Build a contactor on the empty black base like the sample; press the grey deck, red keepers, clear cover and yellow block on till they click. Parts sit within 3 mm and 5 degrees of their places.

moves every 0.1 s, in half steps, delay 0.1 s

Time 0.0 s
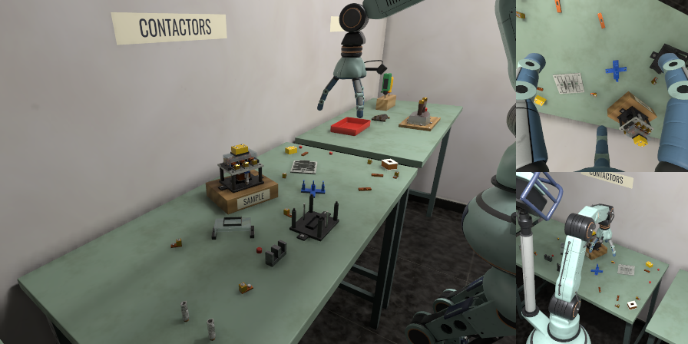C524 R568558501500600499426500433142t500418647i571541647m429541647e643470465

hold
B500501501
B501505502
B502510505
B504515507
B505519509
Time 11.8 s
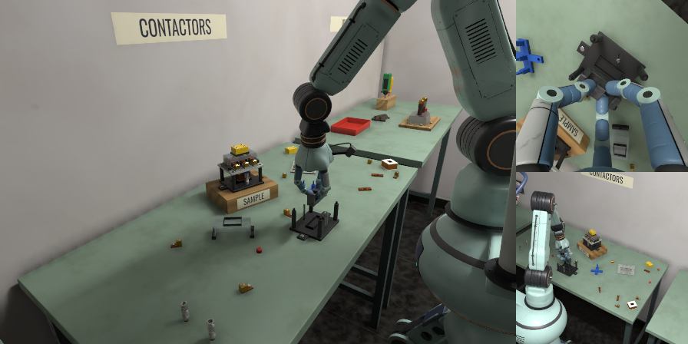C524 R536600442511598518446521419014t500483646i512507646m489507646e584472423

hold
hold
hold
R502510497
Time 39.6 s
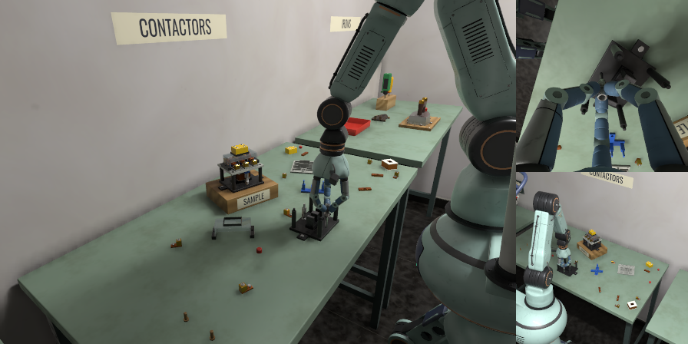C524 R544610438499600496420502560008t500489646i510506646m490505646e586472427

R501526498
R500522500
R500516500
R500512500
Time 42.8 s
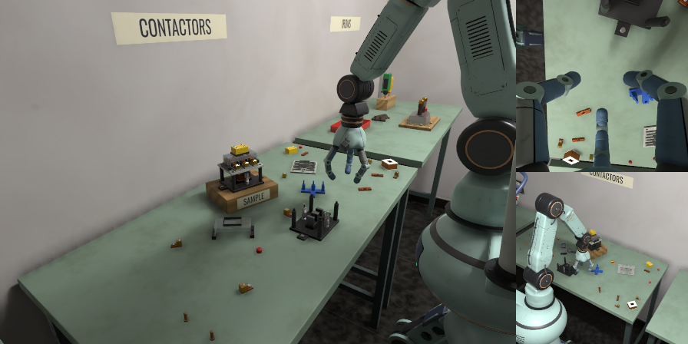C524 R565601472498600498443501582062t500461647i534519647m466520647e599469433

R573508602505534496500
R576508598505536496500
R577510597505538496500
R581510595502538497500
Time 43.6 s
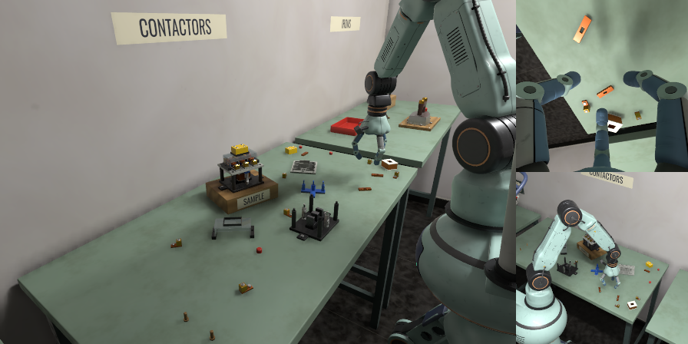C524 R598605514501600501493499600062t500461647i534519647m466520647e605477456

R586512586502534497500
R582514580502530497500
R571516569502524497500
R549524551502516497500
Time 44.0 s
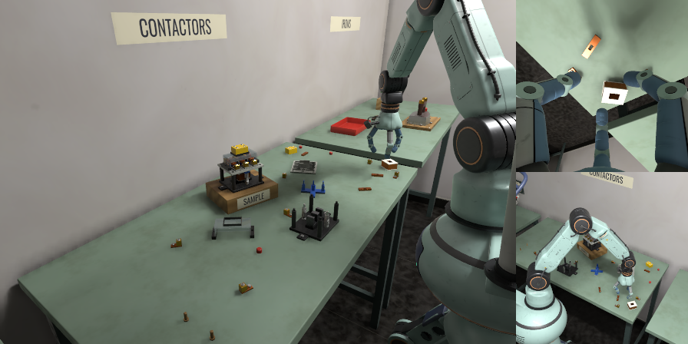C524 R617607532503600501518498598062t500461647i534519647m466520647e612484469

R530532536501512498500
R515534519501506498500
R504528508
R500516500
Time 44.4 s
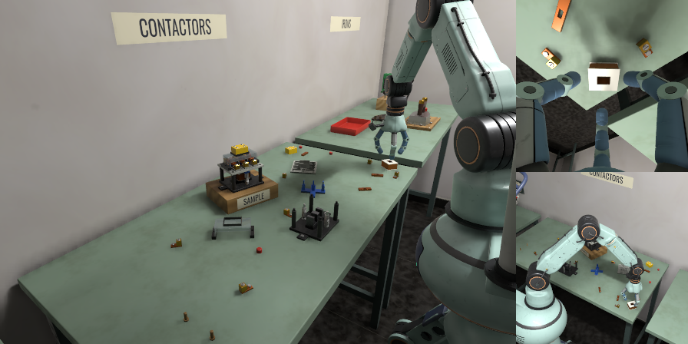C524 R624613540505600501527498596062t500461647i534519647m466520647e615490477

hold
hold
hold
R499510502500502500500
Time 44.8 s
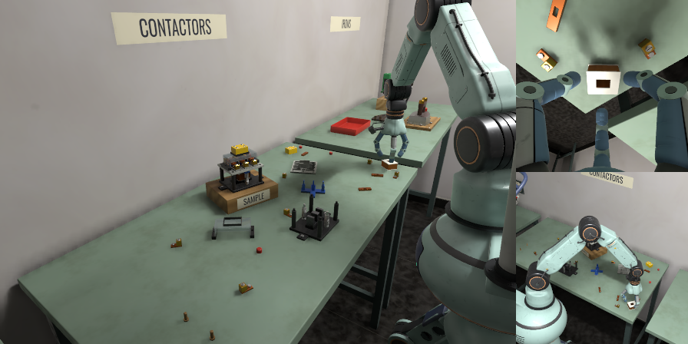C524 R624615540505600501527497596062t500461647i534519647m466520647e615491478

R498518503500504500500
R498520503500504500500
R499518502
R500518500
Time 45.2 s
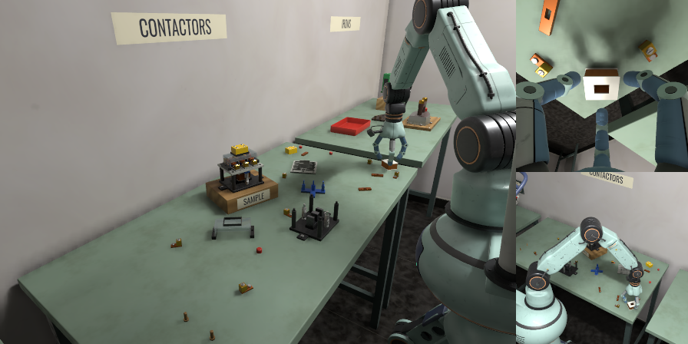C524 R624618541505600501529498596062t500461647i534519647m466520647e615493479

R500514500
R500508500
hold
hold
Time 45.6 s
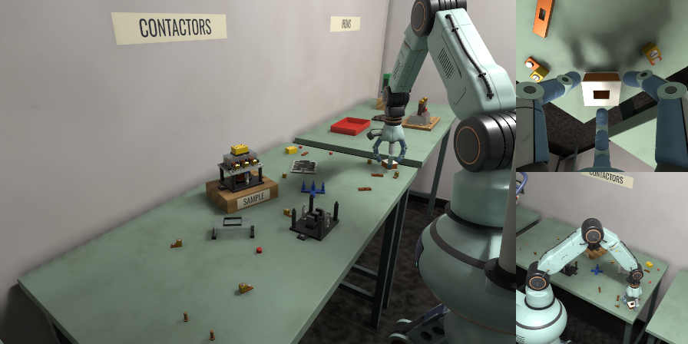C524 R624621541505600501529497596062t500461647i534519647m466520647e615495481

Rt500505500i496498500m505497500
hold
Rt500505500i496498500
Rt500499500i499499500m505497500
hold
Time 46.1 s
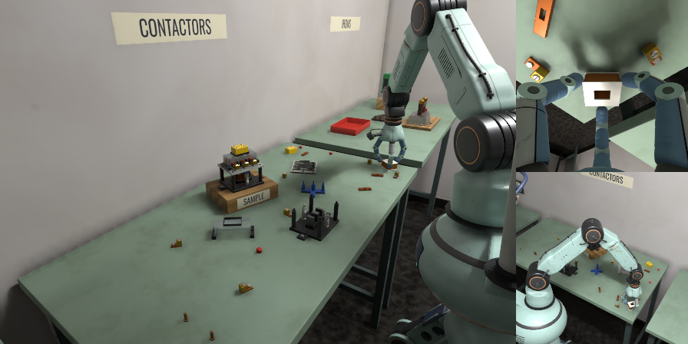C524 R624621541505600501529497596054t500465647i531518647m470517647e615495481

Rm505497500
Rm505497500
Rm501499500
Rt500505499i494497499m505497498
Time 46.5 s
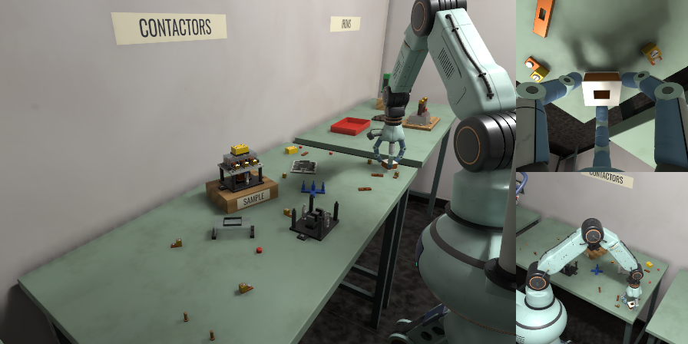C524 R624621541505600501529497596052t500463647i531518647m475515647e615495481

Rt500509498i489494497m509495496
Rt500511497i487492495m512493494
Rm510494496
Rm508496497
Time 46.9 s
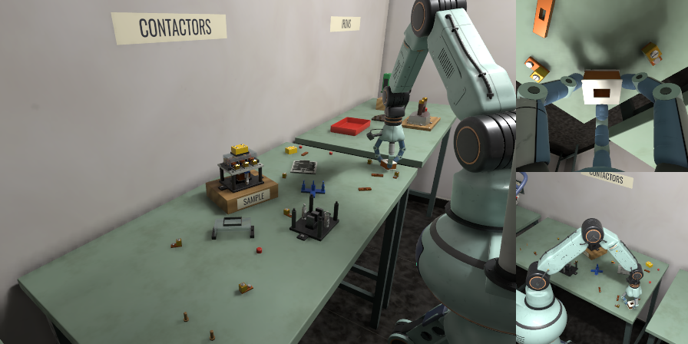C524 R624621541505600501529497596045t500466646i528517646m478512645e615495481

hold
Ri490492497
R500496500
R500486500
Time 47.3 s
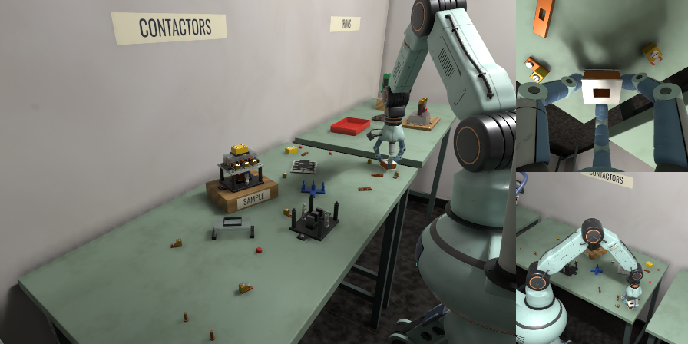C524 R624621541505600501529497596045t500467646i528517646m479512645e615495481

R498474499
R489466489500498500500
R477462475500496500500
R460466457500494500500
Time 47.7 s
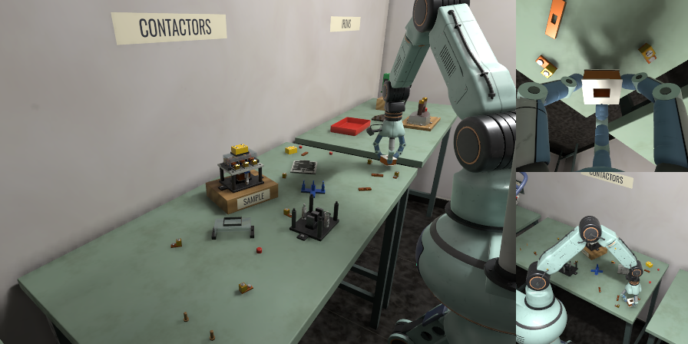C524 R622615539505600501528497596045t500467646i528517646m479512645e614492478

R446476439500490500500i490491496
R432482425498486499500
R423482416498484499500
R421484412500482500500
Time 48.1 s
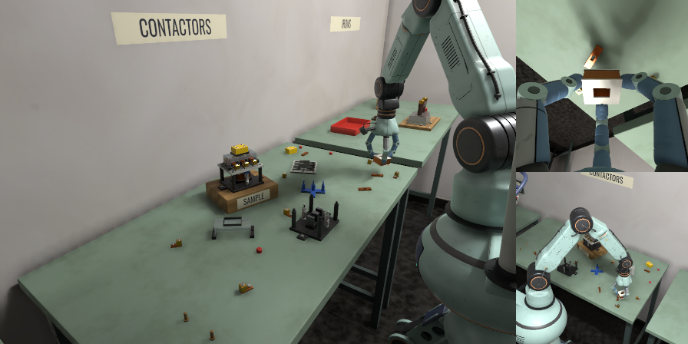C524 R610610525506600502520497598045t500467646i528516646m479512645e609484468

R419484408500480500500
R420484411498480499500
R418484412497480500500
R420484411499478502500
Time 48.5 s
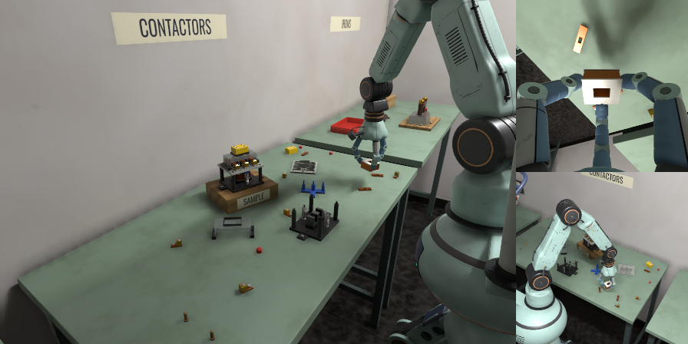C524 R592607506507600503505496600044t500467646i528516646m479512645e602476454

R420484411499478502500
R420484411497478500500i490490496m507497498
R420484411498478499500
R420484411498478499500
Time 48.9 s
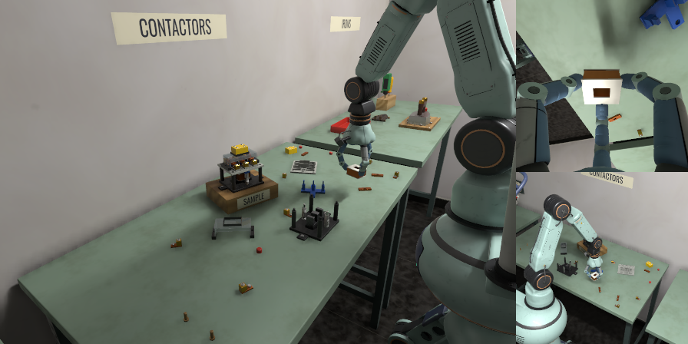C524 R575604486506600504489496599045t500467646i528516646m479512645e598471441

R418484410499478502500
R418484410499480502500
R418484410497482500500
R417486411497482500500
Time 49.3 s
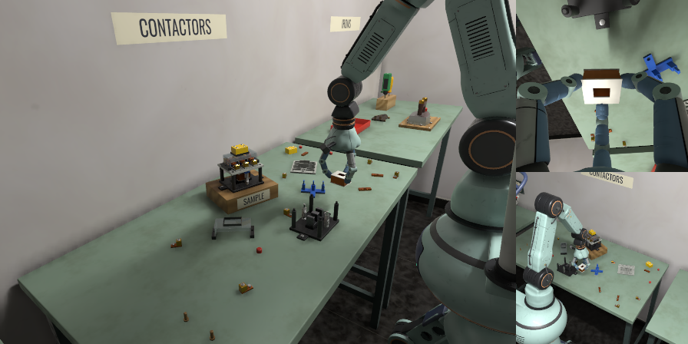C524 R558600467506600506473496596044t500466646i528516646m479512646e597469431

R418490412499482502500
R427502421499486502500
R438514433497490500500
R458530456497494500500
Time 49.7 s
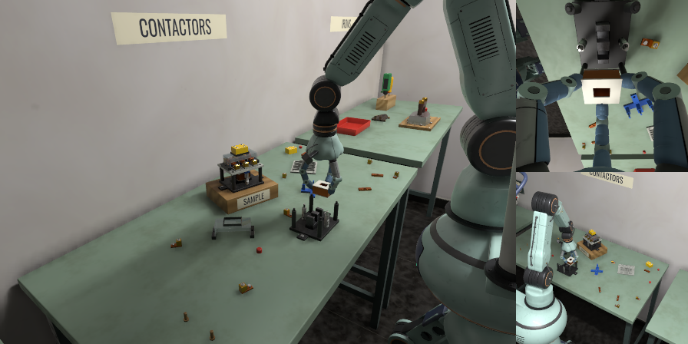C524 R542600449506600507462496592044t500466646i529516646m479512646e592470426

R475538476499496502500
R489536491499498502500m505496498
R495528496
R498516499
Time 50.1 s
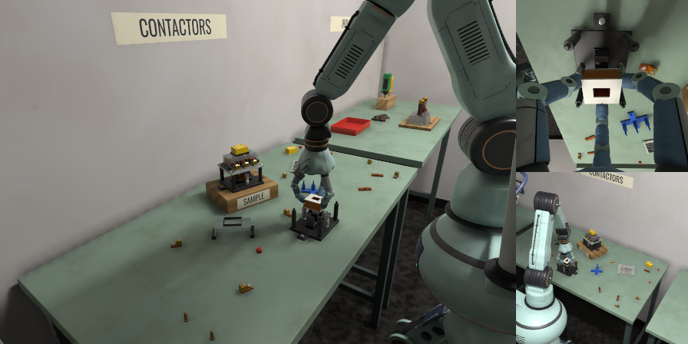C524 R537607444506600506460497591045t500466646i528516646m479512646e583473427

R500504500
hold
hold
R501504498503502500500
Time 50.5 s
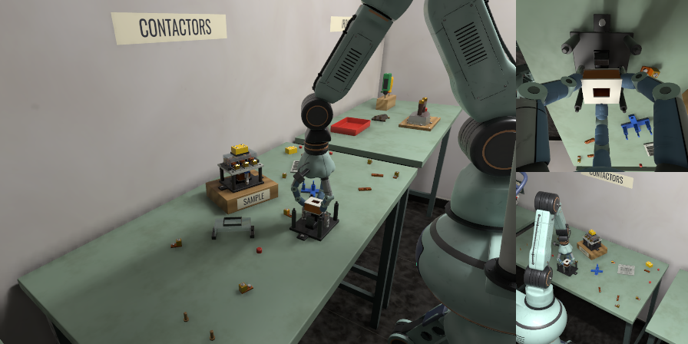C524 R537608444505600506460497591045t500466646i528516646m479512646e581474427

R501510498503504500500
R501512498503502500500
R500510500
R500508500
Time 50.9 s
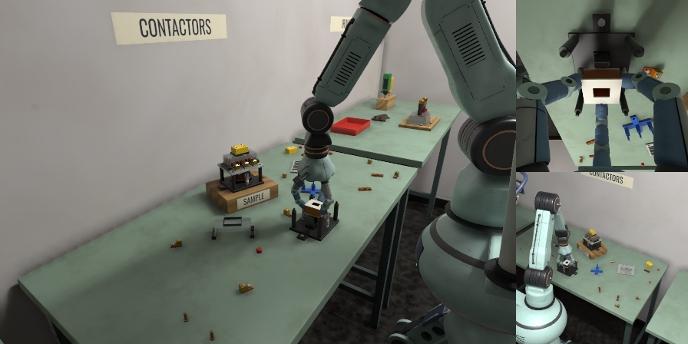C524 R537611444506600508461495592045t500466646i528516646m479512646e580475427

R500506500
R500504500
hold
hold
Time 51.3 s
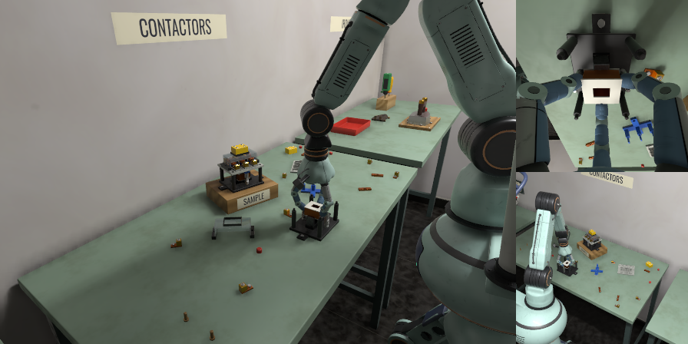C524 R537612444506600508461495592045t500466646i528516646m479512646e579476428

hold
R500502500t500509497i489490495m505498498
R500506500
R500508500
R500508500
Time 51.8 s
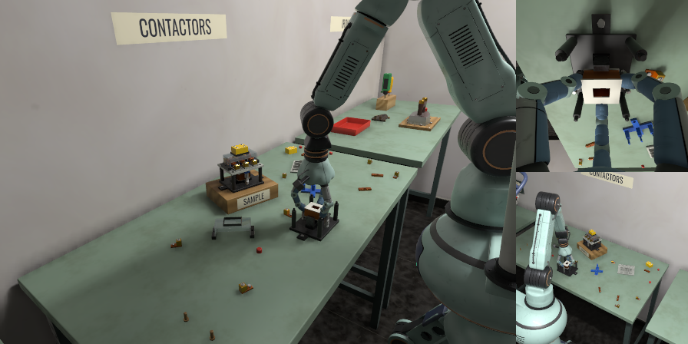C524 R537613444506600508461495592045t500466646i528516646m479512646e578476428

R500508500
R500506500
R500504500
hold
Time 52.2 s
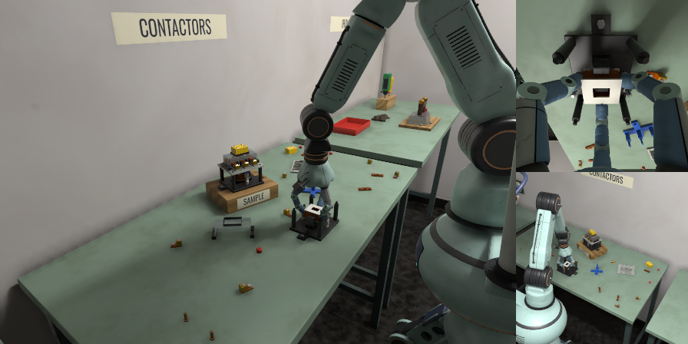C524 R537614444506600508461495592045t500466646i528516646m479512645e577477428

hold
Rt500507498i492493497m503498499
Rt500503499i497498499m501499500
Rt500499500i501500500m499501500
Rt500497500i503501500m497502500
Rt500497500i502501500
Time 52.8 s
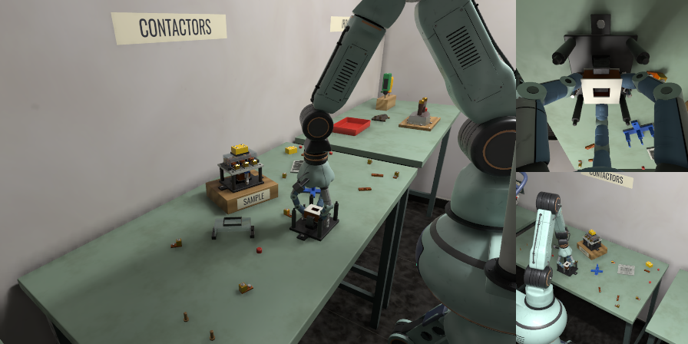C524 R537614444506600508461495592046t500465646i529517646m479512645e576477428

hold
hold
Rt500501500m498501501
Rt500502500m497501501
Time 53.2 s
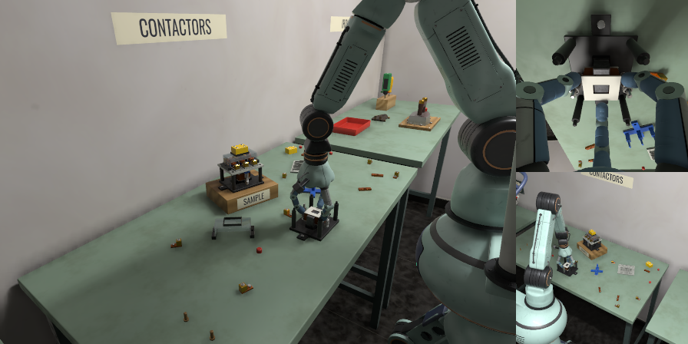C524 R537615444506600508461495592051t500462646i531518646m477513644e576477428

Rm497502501
Rt500502500
R500500500
R502488501t500502500
R500474503t500499500i495498500m501499502
R500462510i490495500m507496501
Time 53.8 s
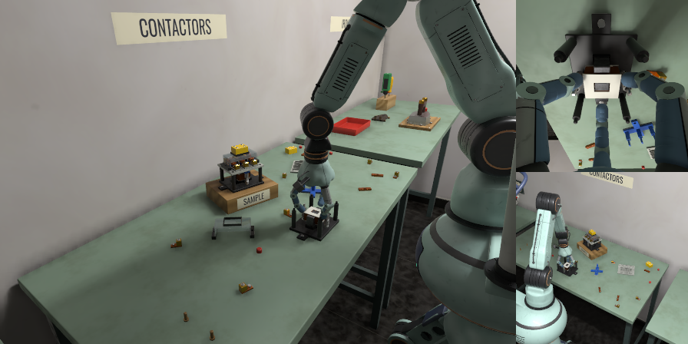C524 R537613444506600508461495592051t500465646i531518646m475515645e577477428

R503458520500504500500i490494501
R506460545499512502500i490494500m504498500
R509468570497520500500i496497500m503498500
R513480598496530502500t500501500i498499499m502499499
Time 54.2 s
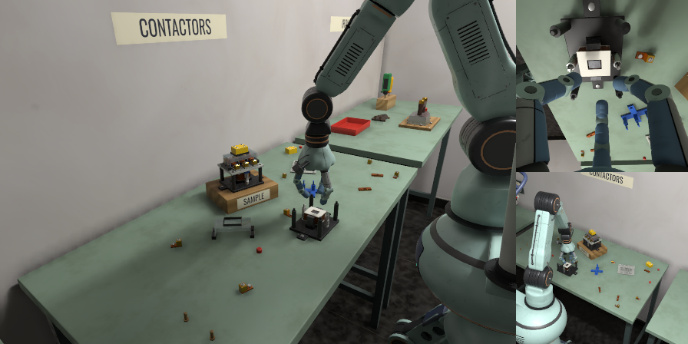C524 R538604451505600507467495594039t500463646i520512647m481511646e584473428

R515494612496538505500t500506499i494497497m507496497
R516502618496542505500t500509500i498499500m501500500
R517504616496542505500t500511501m499501501
R517508606498538506500t500510501
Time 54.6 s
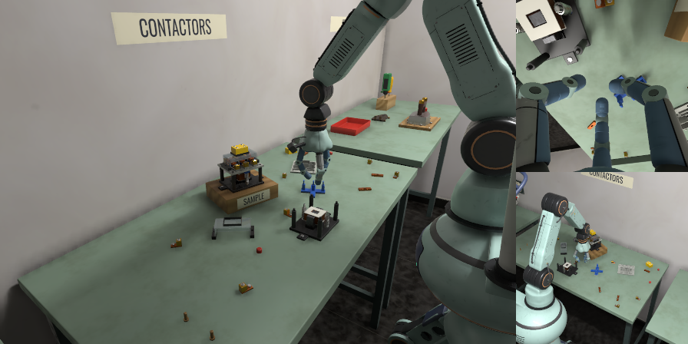C524 R541603475503600501495499600029t500470646i517510646m484509645e585475437

R514512594499532504500t500500499i498499500m501499500
R511520569500522503500t500503498i493496497m507496497
R506528545502512501500t500503499i498499499m501499499
R503530522502506501500t500507499i496497498m504498498
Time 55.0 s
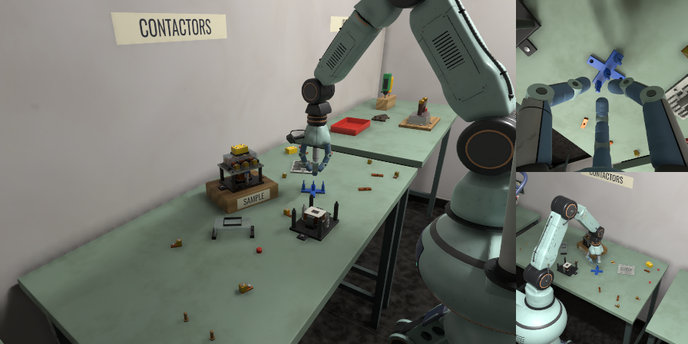C524 R544606493500600499516501599021t500476645i514508645m486508645e584480448

R501528508t500509498i493496497m506496497
R499516502t500508498i492495496m508495496
Rt500498502i507504503m494503503
R501500498
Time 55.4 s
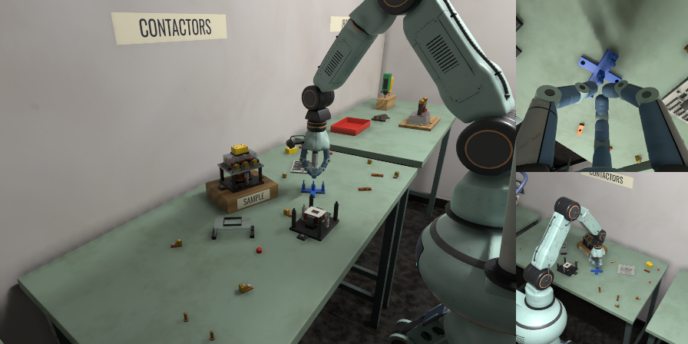C524 R544611495500600500518500598006t500486644i508504642m492505642e582483452

hold
R500500500t500498501
hold
Rm499501500
hold
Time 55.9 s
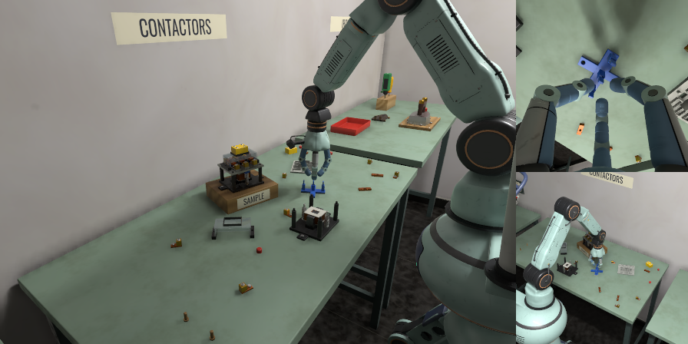C524 R544611494500600500517500598025t500480647i518510647m483510646e582483451

hold
R498510499500502500500
R498518499500504500500
R498522499
R500524500
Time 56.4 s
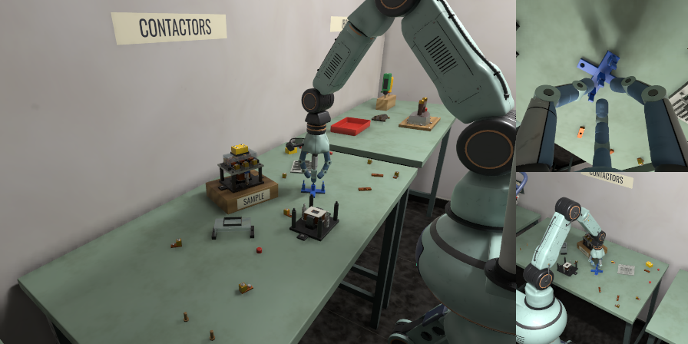C524 R544613494500600500519500598025t500480647i518510647m482510646e581484452

R500528500
R500528500
R500524500
R500518500
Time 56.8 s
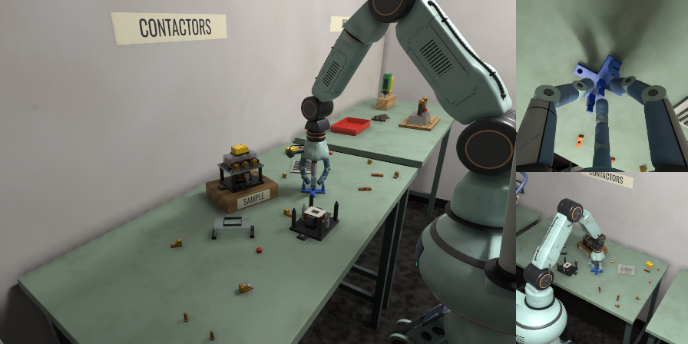C524 R544619494500600500519500598025t500480647i518510647m482510646e579487455

hold
hold
R500500500t500505500i495497500m504498500
hold
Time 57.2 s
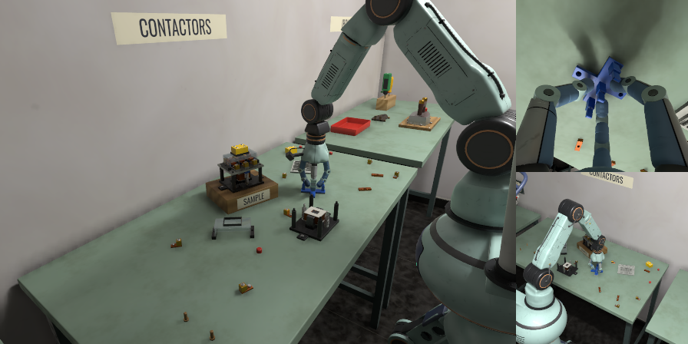C524 R544621494500600500519500598025t500480647i518510647m482510646e578488456

Rt500505500i495497500m504498500
Rt500505500i495497500m504497500
Rt500505500i495497500m504497500
Rt500505500i495497500m504497500
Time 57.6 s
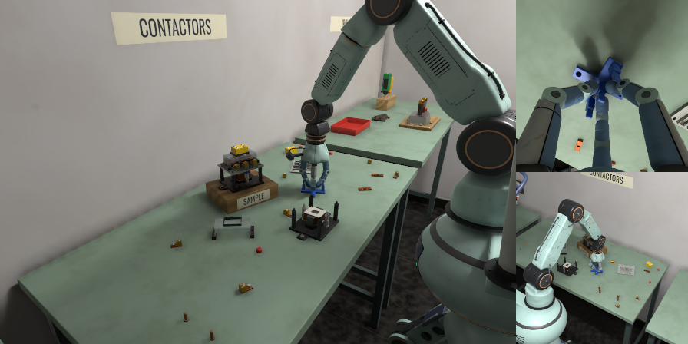C524 R544621494500600500519500598012t500487647i512507647m487507647e578488456

Rt500500499i499500499m504497500
Rt500507496i491495494m508496495
Rt500513493i483490489m515492490
hold
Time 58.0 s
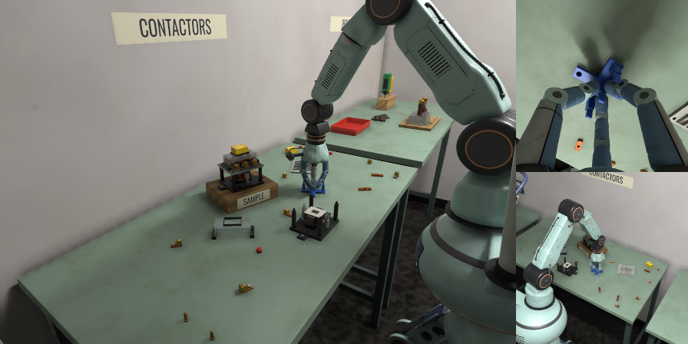C524 R544621494500600500519500598008t500488646i510506647m489506647e578488456

hold
hold
R500488500m515492491
R502474501
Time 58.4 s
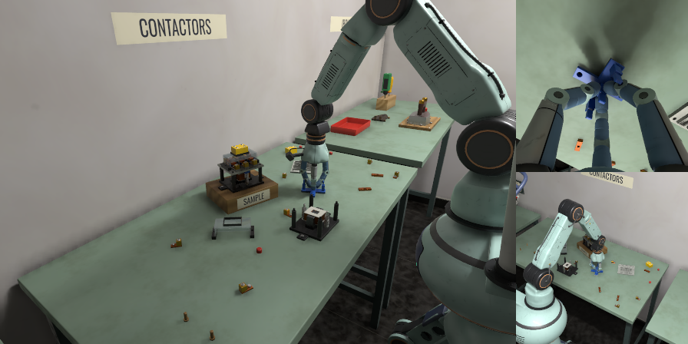C524 R544621494500600500519500598007t500489646i510505647m489506646e578488456

R501462498
R499456494500498500500
R497446478500490500500t500513493i482490488m517491489
R494442458500478500500t500514492i480489487m519490488
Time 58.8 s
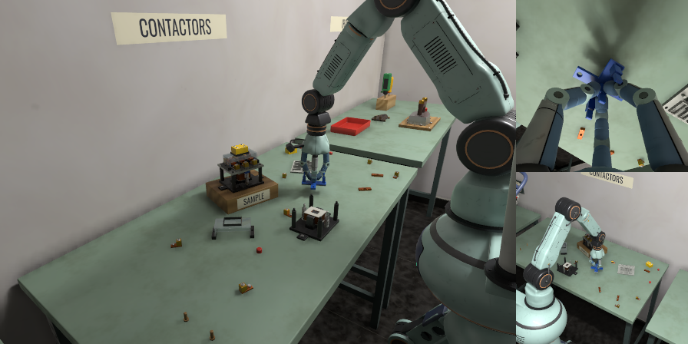C524 R544612493500600500518500598007t500489646i510505647m489506646e581484452

R491448430500460500500t500516491i478488485m521489486
R488456410500442500500
R487468402500432500500
R487480402498428499500
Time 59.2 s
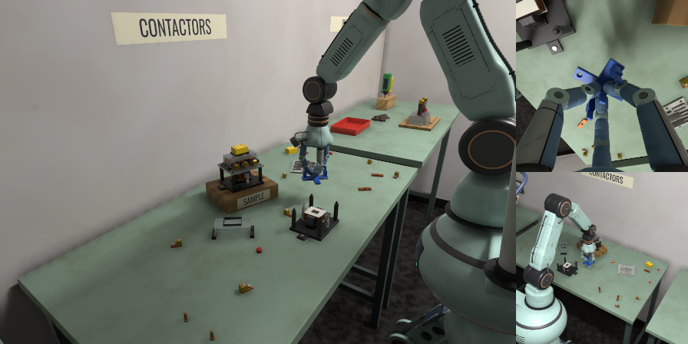C524 R542601477499600501483499599006t500490646i510505646m490506646e586476441

R487486402498428499500
R485488401497428500500
R486492406497438500500
R489498416497448500500
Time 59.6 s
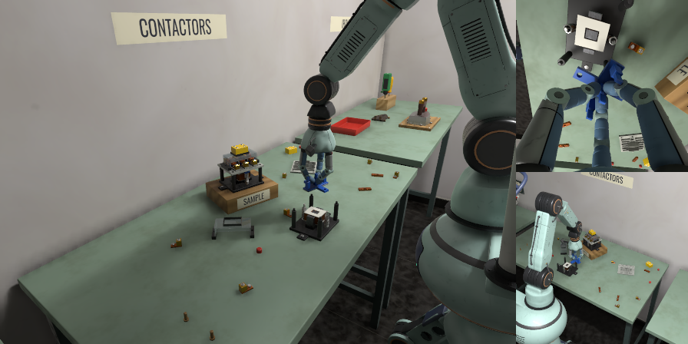C524 R539598456499600500435500576006t500490646i510505646m490506646e590471430

R490512437497464500500
R493522457497476500500
R496526479
R499526492
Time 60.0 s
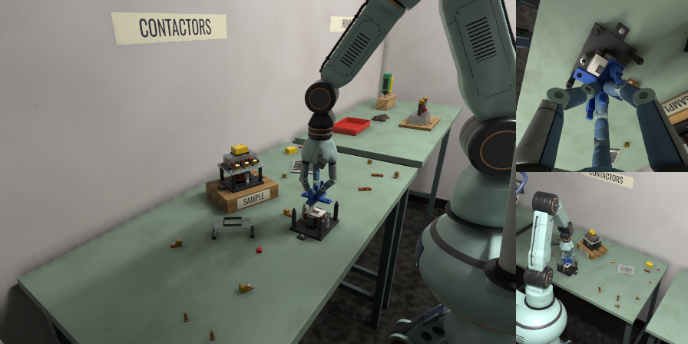C524 R537601444500600499419500558006t500490646i510505646m490506646e590471427

R501516498500500500500
Rt500515492i478489485m522490485
hold
hold
